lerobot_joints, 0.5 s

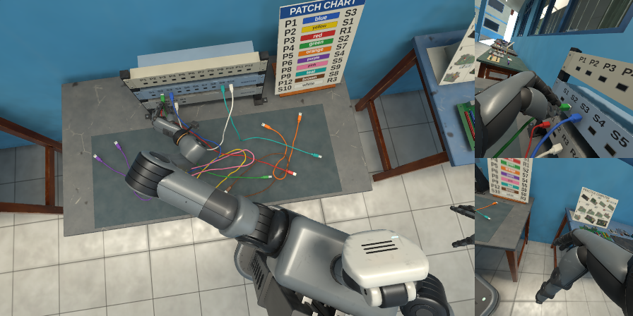R joints -52 50 53 138 97 -70 -3, 310 -419 224, -7 29 -95, 98 18 -2, 96, tips 17 -13 122, 29 106 123, 6 107 125, -18 107 121. L joints -13 116 -60 116 -11 -78 -130, 346 681 197, 79 49 -37, 41 -87 -26, 0, tips 16 -37 125, 24 -51 125, 6 -50 126, -13 -40 67. Torso joints 678. Base. Camera 62 264 1196, 20 8 -98, 37 -93 0
{"right_j1.pos": -52.3, "right_j2.pos": 50.3, "right_j3.pos": 52.6, "right_j4.pos": 138.2, "right_j5.pos": 96.8, "right_j6.pos": -69.7, "right_j7.pos": -3.4, "right_grip.pos": 100, "right_thumb_x.pos": 16.9, "right_thumb_y.pos": -12.8, "right_thumb_z.pos": 121.9, "right_index_x.pos": 29.1, "right_index_y.pos": 106.1, "right_index_z.pos": 123.5, "right_middle_x.pos": 5.6, "right_middle_y.pos": 107.1, "right_middle_z.pos": 124.6, "right_ring_x.pos": -18.0, "right_ring_y.pos": 106.9, "right_ring_z.pos": 121.0, "left_j1.pos": -13.1, "left_j2.pos": 116.5, "left_j3.pos": -60.1, "left_j4.pos": 115.7, "left_j5.pos": -10.9, "left_j6.pos": -77.7, "left_j7.pos": -129.7, "left_grip.pos": 0, "left_thumb_x.pos": 16.0, "left_thumb_y.pos": -37.1, "left_thumb_z.pos": 124.6, "left_index_x.pos": 23.8, "left_index_y.pos": -50.7, "left_index_z.pos": 124.9, "left_middle_x.pos": 5.6, "left_middle_y.pos": -50.5, "left_middle_z.pos": 126.0, "left_ring_x.pos": -13.1, "left_ring_y.pos": -40.1, "left_ring_z.pos": 66.7, "t1.pos": 678.0, "forward.pos": 0.0, "left.pos": 0.0, "turn_left.pos": 0.0}

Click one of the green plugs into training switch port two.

{"right_j1.pos": -52.1, "right_j2.pos": 50.8, "right_j3.pos": 52.3, "right_j4.pos": 138.3, "right_j5.pos": 96.4, "right_j6.pos": -69.5, "right_j7.pos": -2.8, "right_grip.pos": 100, "right_thumb_x.pos": 16.8, "right_thumb_y.pos": -12.7, "right_thumb_z.pos": 121.9, "right_index_x.pos": 29.1, "right_index_y.pos": 105.9, "right_index_z.pos": 123.5, "right_middle_x.pos": 5.6, "right_middle_y.pos": 107.0, "right_middle_z.pos": 124.6, "right_ring_x.pos": -18.0, "right_ring_y.pos": 106.8, "right_ring_z.pos": 121.1, "left_j1.pos": -12.2, "left_j2.pos": 114.5, "left_j3.pos": -58.9, "left_j4.pos": 113.0, "left_j5.pos": -10.5, "left_j6.pos": -76.0, "left_j7.pos": -131.9, "left_grip.pos": 0, "left_thumb_x.pos": 19.1, "left_thumb_y.pos": -62.4, "left_thumb_z.pos": 114.8, "left_index_x.pos": 22.6, "left_index_y.pos": -37.4, "left_index_z.pos": 119.2, "left_middle_x.pos": 5.6, "left_middle_y.pos": -37.2, "left_middle_z.pos": 119.1, "left_ring_x.pos": -13.1, "left_ring_y.pos": -40.1, "left_ring_z.pos": 62.5, "t1.pos": 678.0, "forward.pos": -0.1, "left.pos": 0.0, "turn_left.pos": 0.1}
